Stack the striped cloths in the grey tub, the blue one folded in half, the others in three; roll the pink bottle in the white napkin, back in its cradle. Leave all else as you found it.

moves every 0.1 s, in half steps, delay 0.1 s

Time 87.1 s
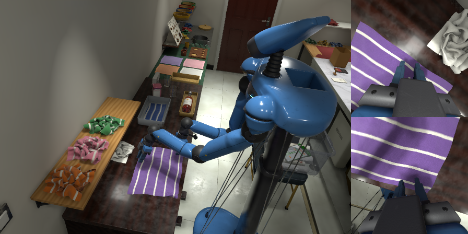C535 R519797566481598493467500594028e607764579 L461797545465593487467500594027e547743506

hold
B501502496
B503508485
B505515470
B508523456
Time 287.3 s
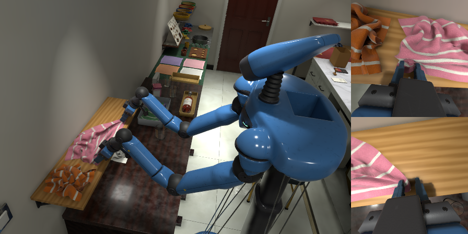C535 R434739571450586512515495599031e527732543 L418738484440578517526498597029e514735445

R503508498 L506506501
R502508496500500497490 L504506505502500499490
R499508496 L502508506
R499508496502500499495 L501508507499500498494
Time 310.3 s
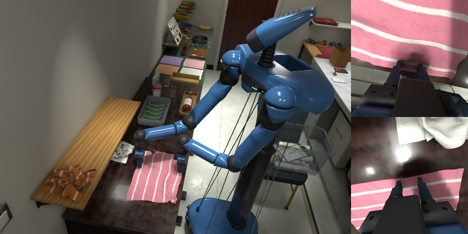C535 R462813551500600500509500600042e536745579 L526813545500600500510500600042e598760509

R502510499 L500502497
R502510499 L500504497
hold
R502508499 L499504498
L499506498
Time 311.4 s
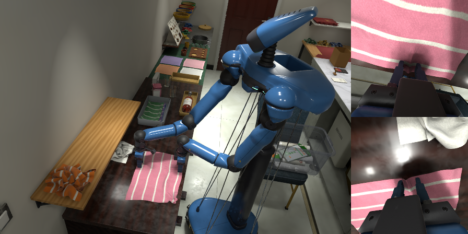C535 R462813550500600500509500600032e536744579 L526813544500600500510500600032e597760509

R502506499499500498490 L499506498500500500490
R502506499499500498490 L500506497500500500490
R502508499500500500490 L500506497500500500504
hold
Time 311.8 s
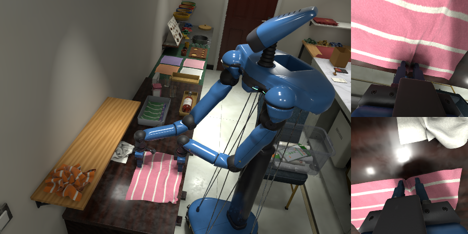C535 R462813550500600500510501600024e536744579 L526813544500600500510500600022e598760509

R502508499500500497504
L500504497
R502508499500500500494 L499504498500500500490
R503508500500500500490 L499506498500500500490
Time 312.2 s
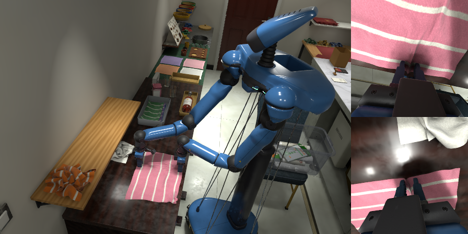C535 R462813550500600500510500600026e536744579 L526813544500600500510500600026e598760509

R503508500499500498490 L500506497500500500490
R502508499500500497490
hold
L500504500
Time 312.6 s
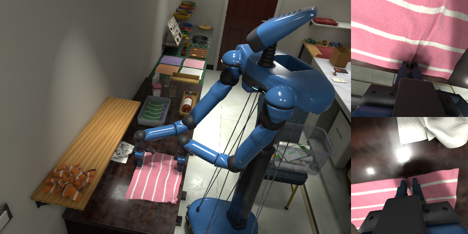C535 R462813550500600500510500599016e536744579 L526813544500600500510500600017e598760509

R500508500500498500492 L500504500499500498492
R500508500500498500492 L499506498
R502508499499500498492
L499504498
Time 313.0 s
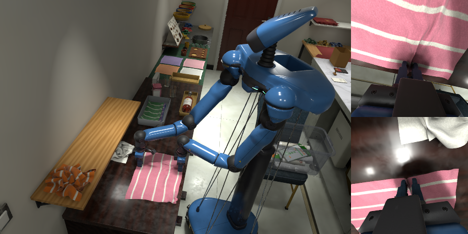C535 R462813550499600500509500600016e536744579 L526813544500600500510500600017e598760509

hold
R501510502
R501510502500500500495 L499506498500500500495
R500508500
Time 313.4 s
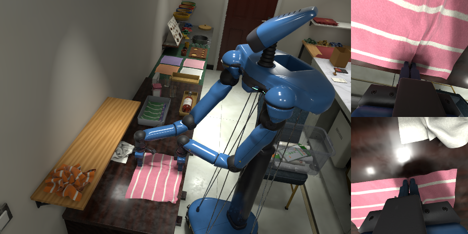C535 R462813550500600499510501600007e536744579 L526813544500600500510500600008e598760509

L500504497
hold
L499506498
hold
R500510500
hold
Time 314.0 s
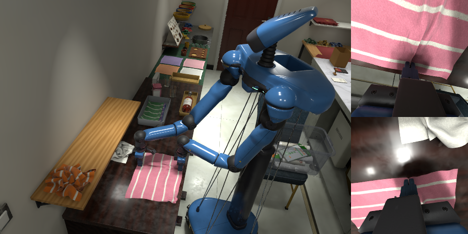C535 R462813550499600500510501600002e536744579 L526813544500600500510500600002e598760509

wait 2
R500500497497502500500 L498498488496502501500
R499490496492506499500 L497488480491504502500
R499480496487508500500 L494478474488508502500
R501472494486510501500 L496472470486510501500
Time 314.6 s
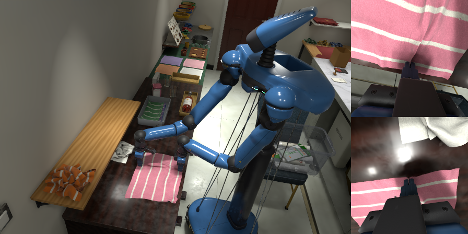C535 R462812549500600497512503599002e536745579 L526812542499600497511503599002e598760509

R501468494487510503500 L497468467484510502500
R499466493484512502500 L495466465484510502500
R499466493483514504500 L493468462483512504500
R498468494483514504500 L490468459481516505500
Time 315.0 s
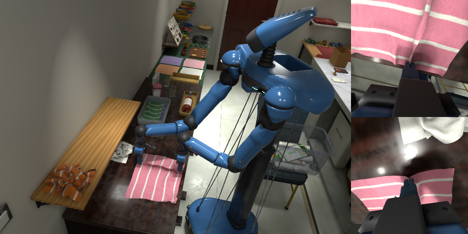C535 R462805547497599484521516596002e540748583 L525804533497599485520516597002e598760509

R499468496481516505500 L488468453479518506500
R499464496478518507500 L487466452478518507500
R501462494476520509500 L486462450476520509500
R501462494478522507500 L484460451476522509500
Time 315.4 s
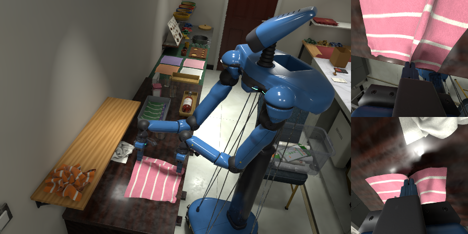C535 R461798546491596472530530591002e543751586 L522798524490596472530529591002e599760508

R499460496479522509500 L481458457479522509500
R499456498482520509500 L477456462481520508500
R500454503482520509500 L477454468482520509500
R499450506482520509500 L475450472483520511500
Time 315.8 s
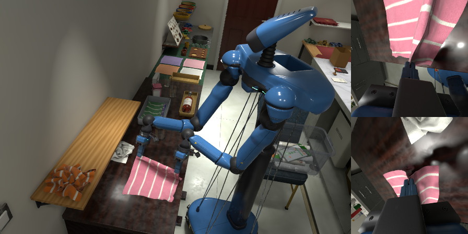C535 R461789546479589460542545579002e549754589 L518789515479589460542545579002e600761507

R499446508485520510500 L473446473483520511500
R500442513486522511500 L472442474483520511500
R501440514486522511500 L471438477486520511500
R500438516488520510500 L471438480488520510500
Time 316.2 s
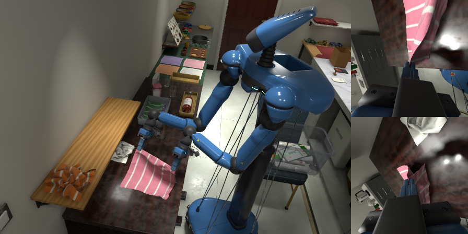C535 R461777548465582454549558565002e555757592 L512777508465582454549558565002e600761507

R498438517489520509500 L468438482489520509500
R497438518492520509500 L468438485492520509500
R497438518495520507500 L467438491493520508500
R498438520497518505500 L465438495495520507500
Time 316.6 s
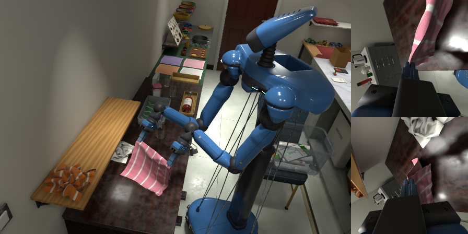C535 R461761552451574454554567551002e557758593 L505761504451575455554567551002e596759507

R496438521497518505500 L465436497495520507500
R496438524497518505500 L465436497497518505500
R497438522497518505500 L464438500497518505500
R497440522497518505500 L466440502497516505500
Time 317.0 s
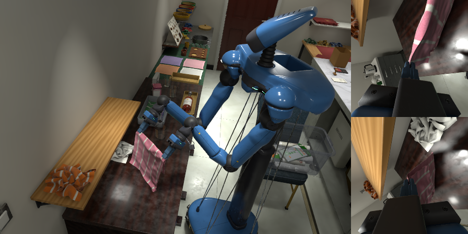C535 R460749556443571459558570542002e555757593 L498749503443571459558570542002e590757508

R496444521495516504500 L468444502497514505500
R497448518497514502500 L470448501497514505500
R498452517498512504500 L471452502498514504500
R497456515500512503500 L474454503498512504500
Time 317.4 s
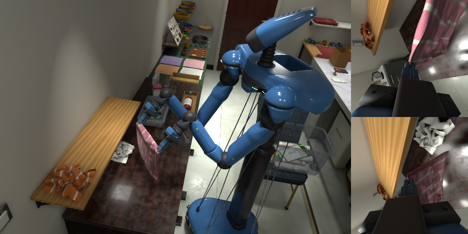C535 R459735561436568465560573532002e549754592 L490735504435568465560573532002e580752509

R497456512498512501500 L474456503497512502500
R497456512498512501500 L474458503498512501500
R497460512500510503500 L477460503500510503500
R497462512500510503500 L478462505500510503500
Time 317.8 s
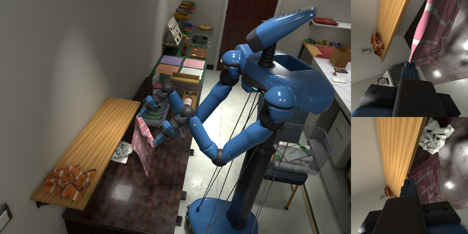C535 R459727564432567470562574527002e545752591 L484727504432567470561575527002e574749509

R499466511500510503500 L480466503501510502500
R500470510498508501500 L483470504500508500500
R501476507498506501500 L485476504498506501500
R499482506500506500500 L490482503498506501500
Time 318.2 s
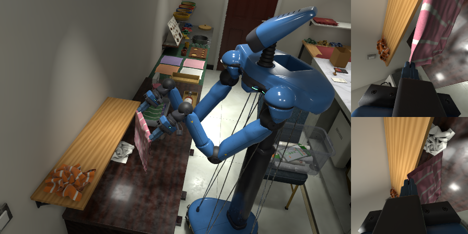C535 R458720566429566474562575522002e540749590 L480719505429566475562575522002e568745509

R500490503 L496490501
hold
L500498500
hold
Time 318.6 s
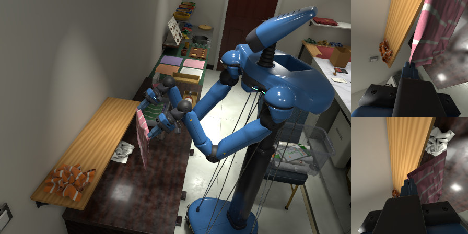C535 R458717567429566476563575520002e538748589 L478717505428566476562575520002e566743509

hold
hold
hold
R502498499
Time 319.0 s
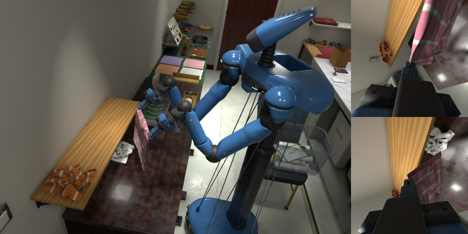C535 R458717567429566476563575521002e539748589 L478717505428566476562576520002e566743509

hold
hold
hold
hold
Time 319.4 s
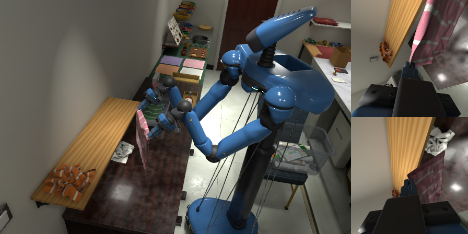C535 R458717567429566476563575521002e538748589 L478717505428566476562575520002e566743509

hold
hold
hold
hold
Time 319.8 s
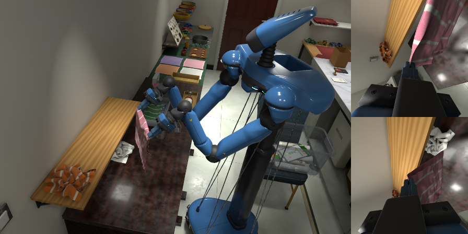C535 R458717567429566476563575521002e538748589 L478717505428566476562575520002e566743509

hold
hold
B500498496
B499491487
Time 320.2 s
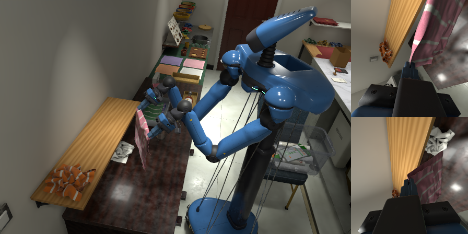C535 R458717567429566476563575520002e539748590 L478717505428566476562575520002e566743510

B498481474
B497471462
B495464452
B494458444
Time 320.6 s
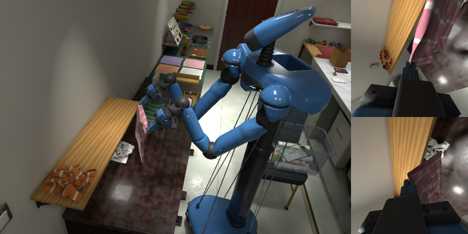C535 R459717589427566483564575515002e541748610 L472717526426566484564575515002e559743528

B493453437
B493450433
B492450431
B492450430
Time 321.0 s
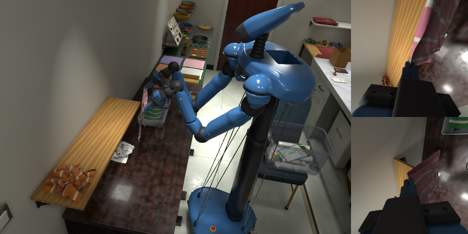C535 R466717645425566497566575502002e551748648 L467717580425566498566575502002e552743563

B492451432
B493454437
B494459442
B495465451
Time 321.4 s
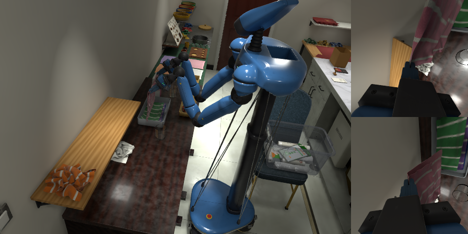C535 R482717691426566511565575490002e564748674 L472717627425566511565575490002e552743590

B497472461
B498479472
B499488484
hold
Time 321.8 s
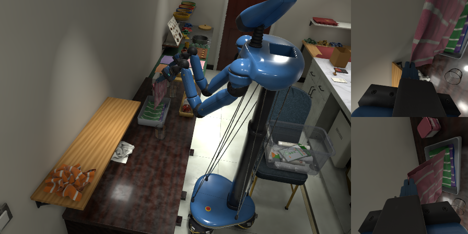C535 R499717721428566520563575481002e577748694 L480717659427565520563576482002e555743612

hold
L498500491502500499500
L499500496
hold
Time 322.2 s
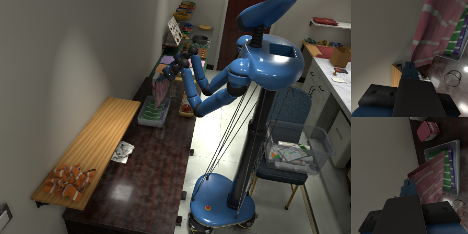C535 R499717722428566521563575481002e578748695 L480717660428566521563575482002e555743614

hold
hold
hold
hold
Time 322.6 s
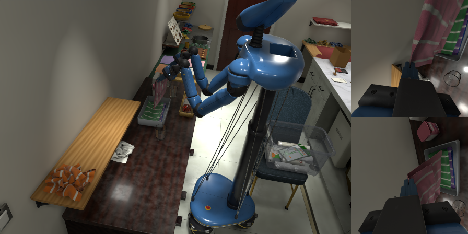C535 R500717723428566521563575481002e578748695 L481717661428566521563575482002e555743614

hold
hold
hold
hold
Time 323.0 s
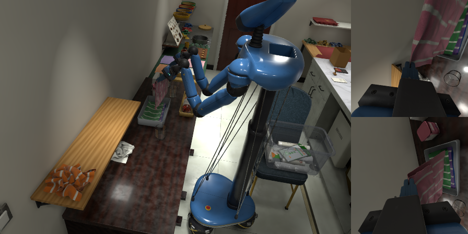C535 R499717722428566521563575481002e578748695 L480717660428566522563575482002e555743614

hold
hold
hold
hold
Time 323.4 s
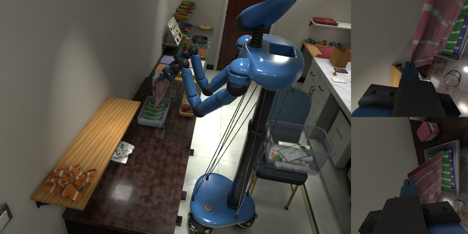C535 R500717723428566521563575481002e578748695 L481717661428566521563575482002e555743614

hold
hold
hold
hold
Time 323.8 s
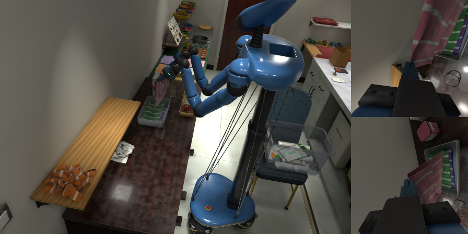C535 R500717722428566521563575481002e578748695 L481717661428566521563575482002e555743614

hold
hold
hold
hold
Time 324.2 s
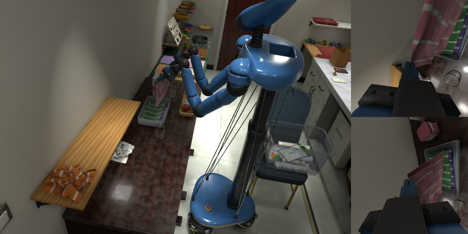C535 R500717722428566521563575481002e578748695 L481717661428566521563575482002e555743614

hold
hold
R500506500500498500500 L506506498500498500500
R499514498499496498500 L509516495499496498500
R500520497499494498500 L512522493499494498500
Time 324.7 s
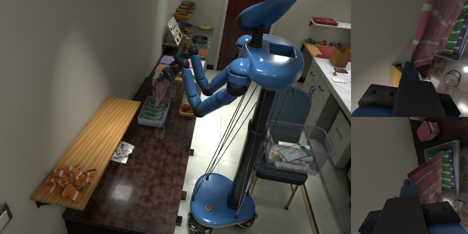C535 R500718722428566520564575482002e578748695 L481718660428566521563575482002e556744614

R500522497500492500500 L515524493499492498500
R498526497500492497500 L517526492499492498500
R498528497500492497500 L517528492500492497500
R498530497500492497500 L517530492499492496500
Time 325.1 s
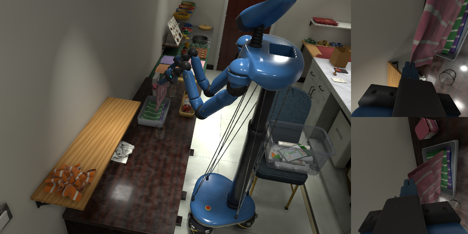C535 R499723722428567516566574485002e581750695 L484723659428567517565574485002e559746612

R499532496499494498500 L515532493499494496500
R498530497499496498500 L511534494498496497500
R499530498499498496500 L506532495499496498500
R499532498 L503532498499498496500
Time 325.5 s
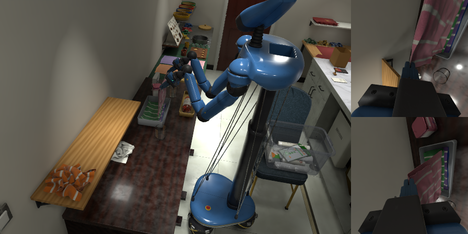C535 R499730721428569513568573488002e585753693 L487730657429569513568572488002e563749609

R499534498499500496500 L502532499501500494500
R500534497501500494500 L499534498501500494500
R500534497499500493500 L498536497498500494500
R499534498498500494500 L499536498498500494500
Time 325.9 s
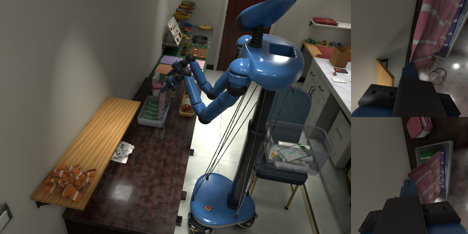C535 R498737721431571512570570488002e588754692 L487738657431571512570570488002e565752607

R497534500498500494500 L497534500499500493500
R488532502499500493500 L488530502499500493500
R478528505498498491500 L480528503498500491500
R469528507498498491500 L472528507498500491500
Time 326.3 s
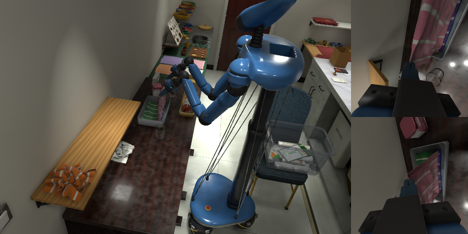C535 R497745721435575511574566487002e589755691 L486745657435575511574566488002e565752605

R463528512500500490500 L466528509498500491500
R460530511498500488500 L465530510498498488500
R462532510497498490500 L465532510498498488500
R463536512498498488500 L464536513498498488500
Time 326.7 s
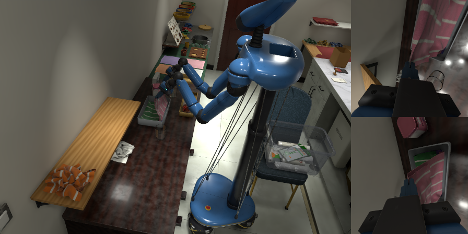C535 R489752723441580510579560487002e584752692 L479752659441580509579560487002e560750606

R462538513498498488500 L464538513498498488500
R459538512498498488500 L465536510498500488500
R460538511498500488500 L465538510498500488500
R460536511498500488500 L463538512498500488500
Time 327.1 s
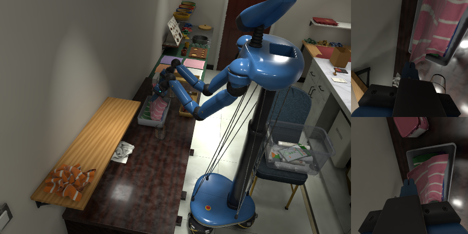C535 R480760726448585508584552488002e576747695 L471760661448585508584553487002e554746609

R462536513498500488500 L463538512500500487500
R462538513497500487500 L463538512499500486500
R462538513497500487500 L463538512497500487500
R463536512498500488500 L463536512498500488500
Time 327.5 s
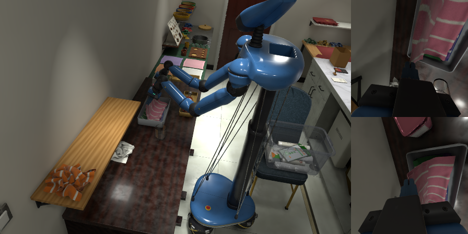C535 R471769728457590506589544487002e568740697 L462769664457590506589544487002e547739611

R468534511498500488500 L468532511498500488500
R475526507500498490500 L475526507500498490500
R483518504499498493500 L482518507501500494500
R491508502 L490508503500500497500
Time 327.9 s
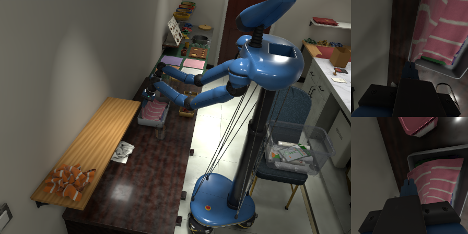C535 R464777731465593505593535487002e559730700 L455777666465594505593535487002e539730615

R498500501
L502498499
hold
hold
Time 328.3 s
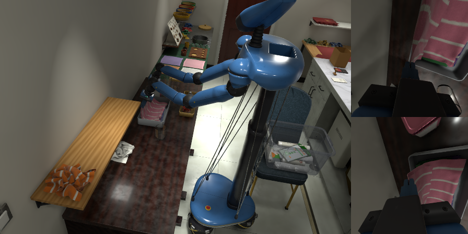C535 R463778731466594504593534487002e557728700 L454778667466594505593534487002e537728615

hold
hold
R501500502
hold
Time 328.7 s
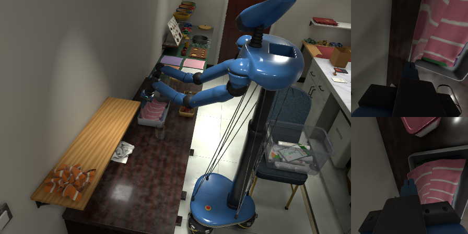C535 R462778731466594504593534487002e557728700 L453778667466594505593534487002e537728615

hold
hold
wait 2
R508492501502502503500 L508492501501500504500
R517484499503502507500 L517484502501502507500
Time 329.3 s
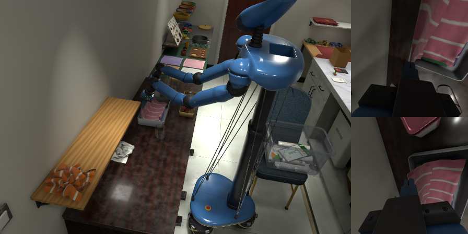C535 R463778731466594504593534487002e557728701 L454778667466594505593534487002e537728615

R524482498502500509500 L524482501499502508500
R530484499501500507500 L528484500499500508500
R533492499501502504500 L532492498501500504500
R533502497 L532502498501502502500
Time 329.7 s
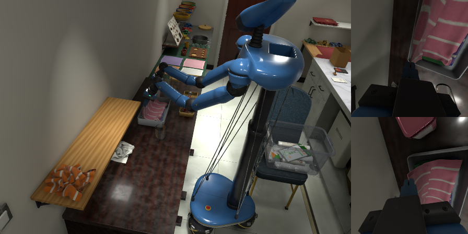C535 R467775731461592506591540487002e564736699 L458775667460592505591540487002e543734614

R535508495 L533510497
R539514494 L536514494
R541518493499502498500 L536516494499502498500
R543522493499502496500 L539522494499502496500
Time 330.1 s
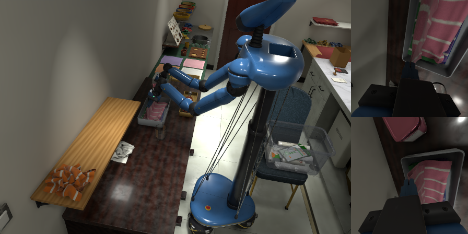C535 R475776730460591507590541486002e571742697 L466776666460591506590541486002e548741612

R542528495499502493500 L540528496499500493500
R539534494498500491500 L537534496498500491500
R536540494497500490500 L535540495498500488500
R533544497498500488500 L533546494498500488500
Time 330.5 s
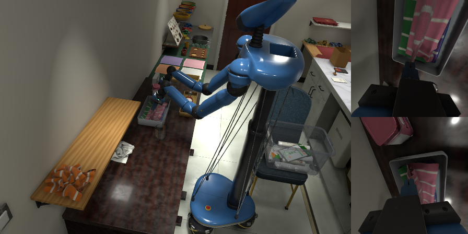C535 R485784729465593506592536485002e578748695 L475784665465593505592536485002e554745609

R530548496498500488500 L529546495498502488500
R525544496498500488500 L525544496498500488500
R520542497498500488500 L519542495497500490500
R513540497498500491500 L514540499498500491500
